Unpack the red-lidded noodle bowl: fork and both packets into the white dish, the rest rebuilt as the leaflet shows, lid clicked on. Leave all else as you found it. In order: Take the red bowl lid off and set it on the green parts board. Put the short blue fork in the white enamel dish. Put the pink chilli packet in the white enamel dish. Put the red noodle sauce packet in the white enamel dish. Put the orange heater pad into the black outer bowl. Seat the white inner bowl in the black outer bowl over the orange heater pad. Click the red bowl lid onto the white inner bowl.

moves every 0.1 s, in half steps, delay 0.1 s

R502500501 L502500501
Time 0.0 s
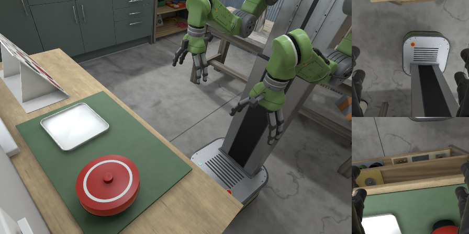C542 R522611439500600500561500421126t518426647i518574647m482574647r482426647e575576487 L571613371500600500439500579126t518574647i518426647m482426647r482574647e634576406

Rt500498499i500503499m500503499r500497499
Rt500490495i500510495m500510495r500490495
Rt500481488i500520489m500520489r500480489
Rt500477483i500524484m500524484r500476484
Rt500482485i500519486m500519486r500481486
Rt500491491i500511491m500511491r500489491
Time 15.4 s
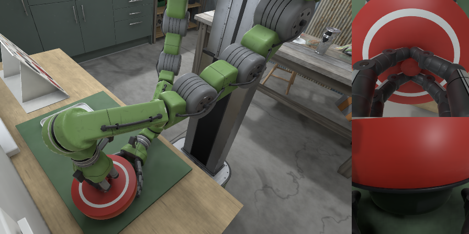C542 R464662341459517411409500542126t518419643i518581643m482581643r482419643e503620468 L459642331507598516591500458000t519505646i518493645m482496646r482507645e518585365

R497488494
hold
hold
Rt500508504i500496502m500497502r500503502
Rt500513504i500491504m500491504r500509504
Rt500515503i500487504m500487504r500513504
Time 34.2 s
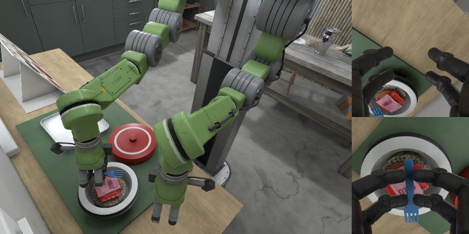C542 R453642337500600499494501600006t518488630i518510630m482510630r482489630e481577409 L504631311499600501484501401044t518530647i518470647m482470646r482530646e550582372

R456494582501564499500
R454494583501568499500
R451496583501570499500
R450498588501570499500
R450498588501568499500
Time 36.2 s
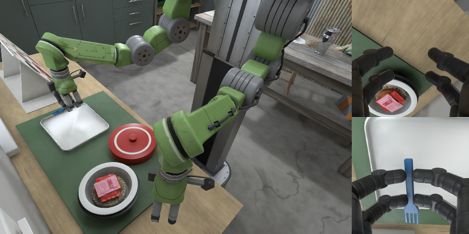C542 R405653418501600500575499434005t518488630i518509630m482510630r482489630e471602455 L504631312500600501484501401044t518530647i518470647m482470646r482530646e550582372

R497576509
R501566501
R501546499
R503530500r500504498
R503514500t500501500i500499500m500499500r500501500
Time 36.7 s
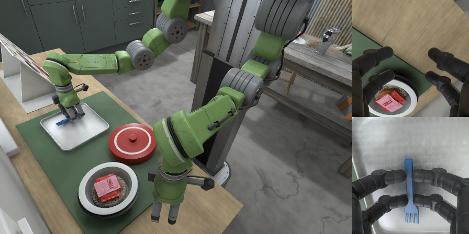C542 R404670420501600500573500432005t518488630i518510630m482510630r482489630e471608456 L504631311500600501484501401044t518530647i518470647m482470646r482530646e550582372

Rt500499500i500501500m500501500r500499500
Rt500498501i500501500m500502500r500498500
Rt500497501i500502500m500503500r500497500
Rt500497500i500503500m500503500r500497500
Rt500494500i500507500m500506500r500494500
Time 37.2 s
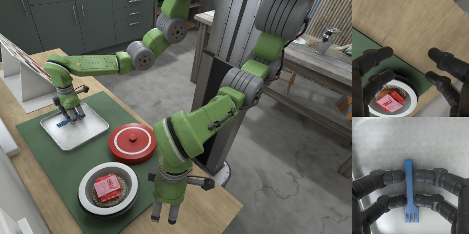C542 R404671419500600500574500432009t518486630i518511630m482512630r482487630e472608456 L504631311500600501484501401044t518530647i518470647m482470646r482530646e550582372

Ri500507500m500506500
hold
Ri500503501r500498501
R501496501t500500501
R501484501
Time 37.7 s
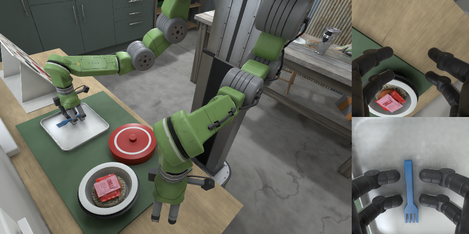C542 R404671419500600500574500432021t518481630i518518630m482519630r482482630e472608456 L504631312500600501484501401044t518530647i518470647m482470646r482530646e550582372

R504470498
R508454494
R512446490
R512448487
R511460491
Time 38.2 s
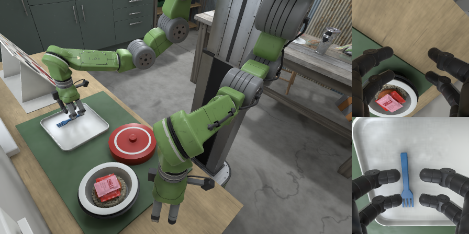C542 R405661418500600499574500432021t518481631i518519631m482519630r482481631e473607456 L504631312500600501484501401044t518530647i518470647m482470646r482530646e550582372

R507476496
hold
hold
hold
hold
hold
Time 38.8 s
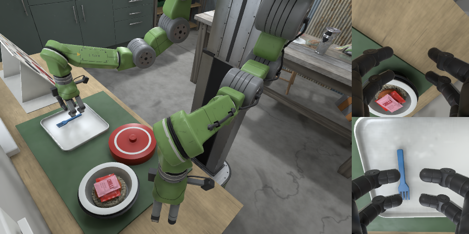C542 R406657417500600500574500432021t518481631i518519631m482519630r482481631e473605455 L504631311500600501484501401044t518530647i518470647m482470646r482530646e550582372

R503498500
hold
hold
R503500500
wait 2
R501498501t500498502i500502502m500502502r500498502
Rt500487510i500514511m500514511r500486511
Rt500468517i500534517m500534518r500466517
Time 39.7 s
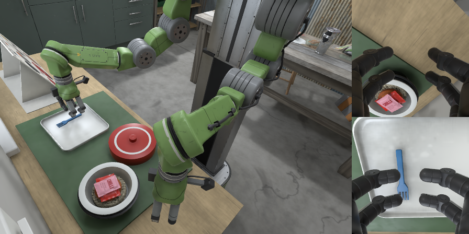C542 R407657417500600500574500432022t518481631i518519631m482519631r482481631e473605455 L504631311500600501484501401044t518530647i518470647m482470646r482530646e550582372

Rt500456514i500542514m500542514r500457514
Rt500464505i500537505m500536505r500463505
Rt500476499i500525499m500525499r500475499
Rm500513498r500488498
hold
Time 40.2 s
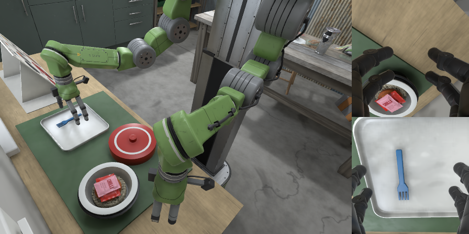C542 R407657417500600500574500432121t518431648i518568648m482568648r482431648e473605455 L504631311500600501484501401044t518530647i518470647m482470646r482530646e550582372

Rt500498499
R501486501
R503466500
R508448488t500506500i500494500m500495500r500505500
R520436470t500512500i500489500m500489500r500511500
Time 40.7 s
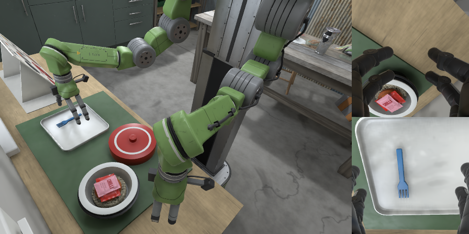C542 R407654417500600500574500432126t518426647i518574647m482574647r482426647e473604455 L504631311500600501484501401044t518530647i518470647m482470646r482530646e550582372

R535438445t500512500i500489500m500489500r500511500
R550446424t500509499i500490499m500489499r500510499
R558464409t500506500i500490500m500489500r500510500
R561480401t500505500i500489500m500489500r500510500
R564494398t500505500i500488500m500488500r500511500
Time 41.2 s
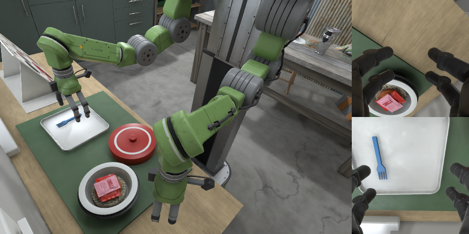C542 R416640401499600500574500432101t518441646i518558647m482557647r482442647e474599449 L504631312500600501484501401044t518530647i518470647m482470646r482530646e550582372

R564498398t500506500i500489500m500488500r500511500
R565500399t500508500i500489500m500488500r500511500
R564498401t500508500i500488500m500488500r500511500
R564498401t500509500i500490500m500495500r500510500
R564500401t500509500i500495500m500495500r500505500
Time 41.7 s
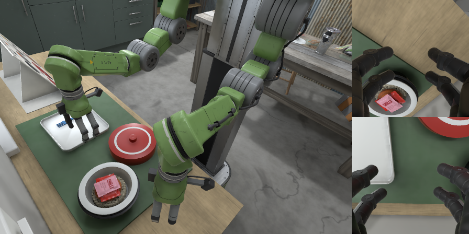C542 R433640374500600501574501432073t518452647i518541647m482540647r482458647e477597435 L504631311500600501484501401044t518530647i518470647m482470646r482530646e550582372

R564500401t500509500i500497500r500504500
R562500399t500504500
R561498401t500505500
R558498406t500502500i500495499m500496499r500504499
R550498421t500506499i500490498m500490498r500510498
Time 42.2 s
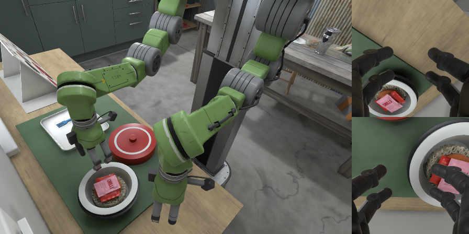C542 R450640348500600501574501432057t518462647i518535647m482535647r482465647e480591417 L504631311500600501484501401044t518530647i518470647m482470646r482530646e550582372

R539498441t500501500i500499500m500499500r500501500
R523498464t500501500i500504500m500503500r500497500
R510498487m500505501
Ri500503500r500497500
hold
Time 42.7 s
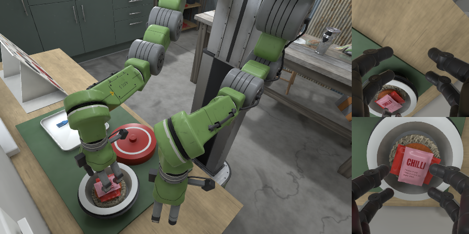C542 R459640334500600501574501432052t518466646i518534646m482533646r482467646e483583407 L504631311499600501484501401044t518530647i518470647m482470646r482530646e550582372

hold
hold
hold
R497500503
hold
R499498504
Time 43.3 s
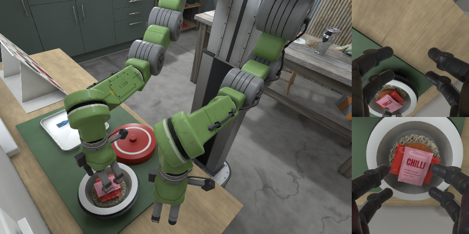C542 R458640334500600500574500432053t518466646i518534646m482534647r482466646e483584407 L504631311499600501484501401044t518530647i518470647m482470646r482530646e550582372

hold
hold
R506506503500516500500
R510514501500532500500
R511520500500540500500
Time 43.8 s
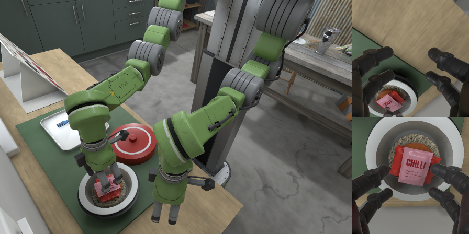C542 R459642334500600500568500427053t518466646i518534646m482534647r482466646e483584407 L504631311500600501484501401044t518530647i518470647m482470646r482530646e550582372

R508520500500536500500
R506522503500522500500
R504522504
R503522503
R500520503
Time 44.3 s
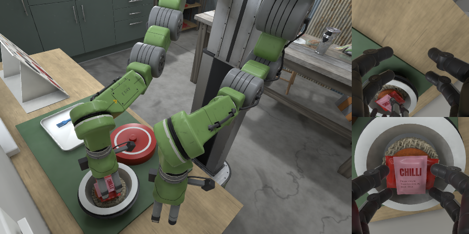C542 R461647333500600501552500414053t518466646i518534646m482534647r482466646e484585407 L504631311500600501484501401044t518530647i518470647m482470646r482530646e550582372

R500512503497500500500
hold
hold
Rt500503500i500498500m500497500r500502500
Rt500505500i500495500m500495500r500505500
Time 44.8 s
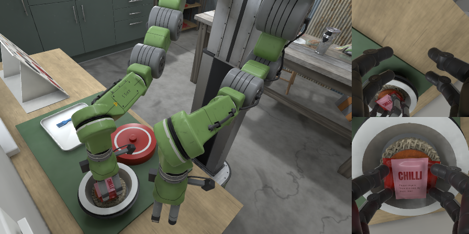C542 R461650333500600499552500414052t518466646i518534646m482534647r482466646e484586408 L504631311500600501484501401044t518530647i518470647m482470646r482530646e550582372

Rm500495500
Rt500505500i500496500m500495500r500505500
Rt500505500i500496500m500495500r500505500
Rt500505500i500496500m500495500r500505500
Rt500501500i500499500m500499500r500501500
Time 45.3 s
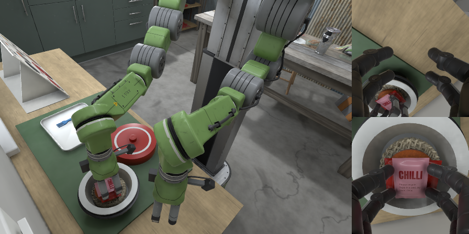C542 R461650333500600499552500415040t518473647i518529646m482528647r482472646e484587408 L504631311500600501484501401044t518530647i518470647m482470646r482530646e550582372

Rt500503499i500495499m500494499r500505499
Rt500507498i500490498m500489497r500510498
R500494503t500508498i500488497m500488497r500512497
R500486503t500507498i500489497m500489497r500511497
R500474503t500507498i500489497m500488496r500513496
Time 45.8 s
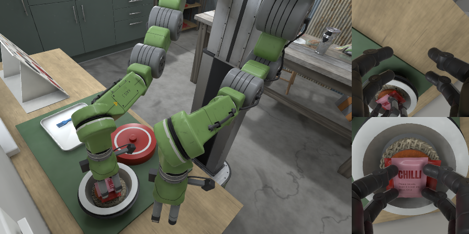C542 R461649333500600500552500414030t518478646i518524646m482523646r482475646e484586408 L504631311500600501484501401044t518530647i518470647m482470646r482530646e550582372

R502468504
R502466504
R500464503
R500474503
hold
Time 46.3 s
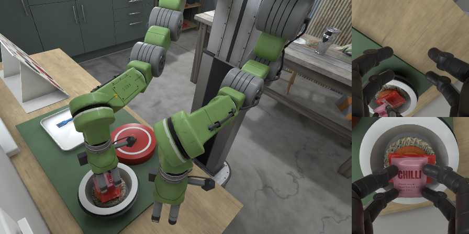C542 R461641333500600499552499414030t518478646i518524646m482523646r482475646e484585408 L504631311499600501484501401044t518530647i518470647m482470646r482530646e550582372

hold
hold
R485496522500498500500
R467494543500496500500
R447492568500492500500
R434490581500490500500
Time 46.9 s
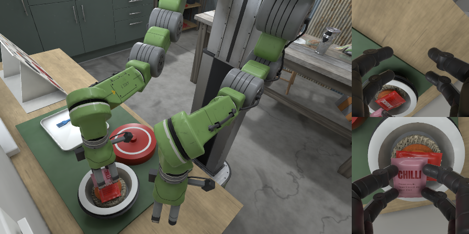C542 R457641337500600499553500415030t518478646i518524646m482523646r482475646e483587410 L504631311499600501484501401044t518530647i518470647m482470646r482530646e550582372

R427492591501488499500
R425496594503488500500
R423502595503488500500
R422508594501488501500
R423518593501490501500
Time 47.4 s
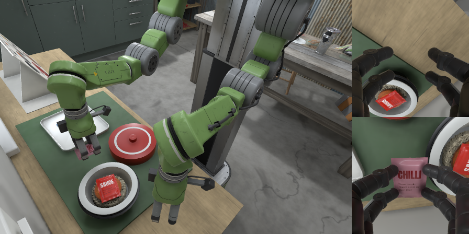C542 R439639359500600499561499421030t518478646i518524646m482523646r482475646e476595425 L504631311500600501484501401044t518530647i518470647m482470646r482530646e550582372

R426526593503490500500
R426528593503488500500
R426526593500488500500
R426522590500488500500
R430524585501488501500
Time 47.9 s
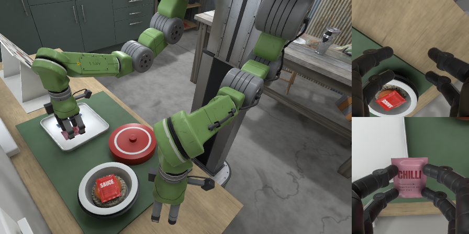C542 R419646383501600499569499428030t518478646i518524646m482523646r482475646e470599438 L504631311499600501484501401044t518530647i518470647m482470646r482530646e550582372

R449546565e485502527 Le497502497
R470566540
R489572517
R499566504
R503550500499500501500
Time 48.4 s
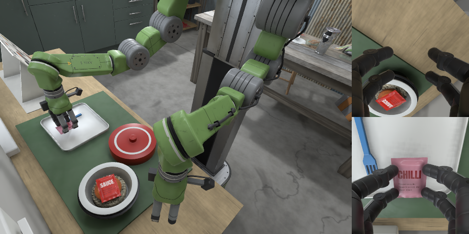C542 R407659397501600500573500432029t518478646i518523646m482523646r482475646e467602444 L504631312500600501484501401044t518530647i518470647m482470646r482530646e550582372

R503532500t500506498m500489497r500512497
R503514500t500502499i500495498m500495498r500507498
Rt500493500i500505500m500505500r500497500
Rt500487501i500512501m500512501r500490501
Rt500486501i500513501m500514501r500488500
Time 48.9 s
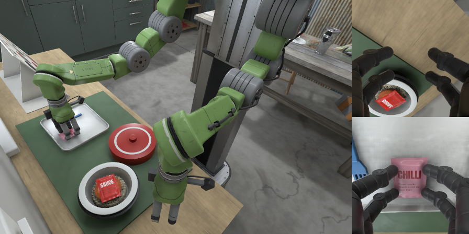C542 R407666396500600500573499432031t518477645i518524645m482523645r482475646e467604445 L504631311500600501484501401044t518530647i518470647m482470646r482530646e550582372

R501500501t500492501r500489501
Ri500504500m500504500r500496500
hold
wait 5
R503498500
hold
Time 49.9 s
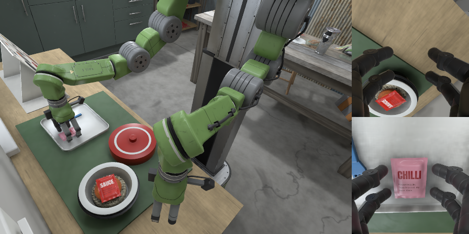C542 R407667396500600500573500432056t518464647i518536646m482536646r482464647e467604445 L504631311500600501484501401044t518530647i518470647m482470646r482530646e550582372

hold
hold
R501476501
R504452498500496500500t500498500i500502500m500503500r500498500
R514428488500484500500
R525416474500472500500m500502500
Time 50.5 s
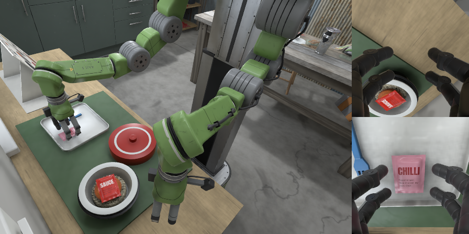C542 R407662396500600499574500432057t518463647i518536646m482536646r482463647e468603445 L504631311500600501484501401044t518530647i518470647m482470646r482530646e550582372

R538408457500460500500
R551412443500454500500
R564434426501450499500
R575462412501450499500
R581484406501450499500
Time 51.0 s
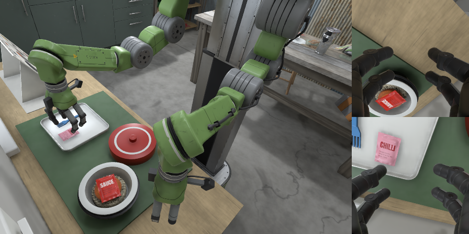C542 R418641384500600499592500462060t518462647i518538646m482538646r482462647e470596439 L504631312500600501484501401044t518530647i518470647m482470646r482530646e550582372

R584496406500452500500
R582500407500454500500
R582500407499454499500
R582500407497454500500
R581500406497454500500
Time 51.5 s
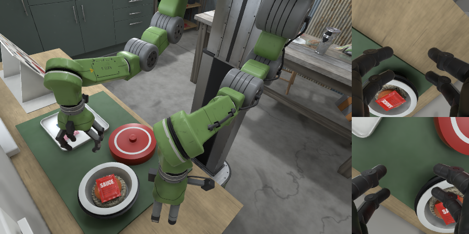C542 R439640359500600501600500504060t518462647i518538646m482538646r482462647e477591425 L504631311500600501484501401044t518530647i518470647m482470646r482530646e550582372

R578500409497456500500
R574498416497460500500
R559498435497468500500
R541498454497478500500
R521498478497488500500
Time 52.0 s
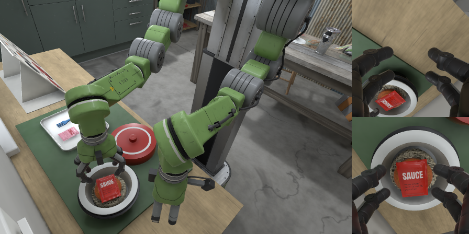C542 R459640337500600501592500540060t518462647i518538646m482538646r482462647e483583410 L504631311500600501484501401044t518530647i518470647m482470646r482530646e550582372

hold
R500498503
hold
R500502503
R500518500
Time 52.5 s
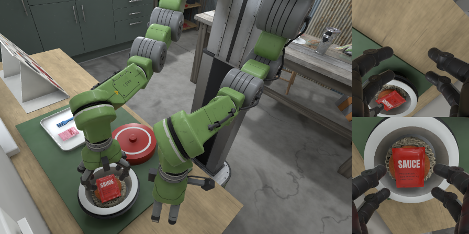C542 R461640334500600500589501545060t518462647i518538646m482538646r482462647e484581408 L504631311500600501484501401044t518530647i518470647m482470646r482530646e550582372

R499534499500498497500
R499538501
R497534503
R499532504
R500526503
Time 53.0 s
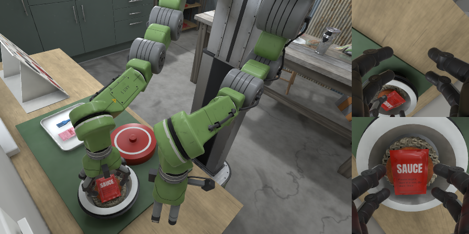C542 R461648333501600500589499546060t518462647i518538646m482538646r482462647e484582407 L504631311500600501484501401044t518530647i518470647m482470646r482530646e550582372

R502514504
R502504504
hold
Rt500503500i500497500m500497500r500503500
Rt500505500i500495500m500495500r500505500
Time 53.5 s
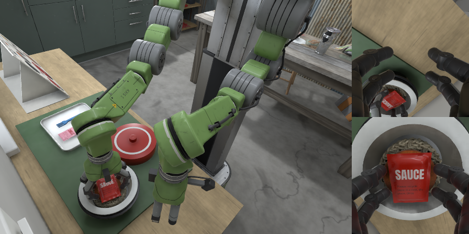C542 R461652333501600500589499546060t518462647i518538646m482538646r482462647e484583407 L504631311499600501484501401044t518530647i518470647m482470646r482530646e550582372

Rt500505500
Rt500505500i500495500m500495500r500505500
Rt500505500i500495500m500495500r500505500
R500498503t500501500i500499500m500499500r500501500
Rt500503499i500494499m500495499r500505499
